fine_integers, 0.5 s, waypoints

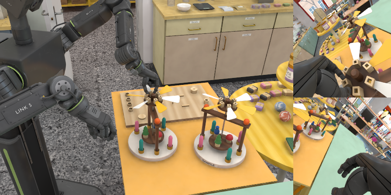R 454 -251 334, 0 0 -100, 99 17 0, 30, tips 12 18 104, 20 61 105, 6 60 105, -8 34 55, -18 33 50. L 511 130 268, 3 -8 -100, -82 -57 3, 9, tips 12 -24 104, 13 -55 106, 6 -36 59, -8 -34 52, -18 -33 47. Base. Camera 758 -842 909, -22 80 -56, 97 26 -1
45415,-25148,33405,20237,24023,-67,2984,1232,1817,10433,1990,6072,10518,561,6048,10509,-836,3409,5519,-1785,3261,5017,51142,12974,26811,27287,-14242,982,910,1230,-2422,10421,1298,-5534,10558,550,-3650,5864,-808,-3415,5222,-1807,-3316,4686,0,0,0

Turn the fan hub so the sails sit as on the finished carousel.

45395,-25145,33412,20235,24021,-65,3000,1236,1804,10434,2001,6021,10501,556,6022,10512,-868,3401,5454,-1729,3274,4964,51132,12922,30026,27285,-14243,989,955,1238,-2406,10425,1295,-5519,10554,552,-3661,6275,-810,-3340,5520,-1788,-3282,4946,20,-12,1
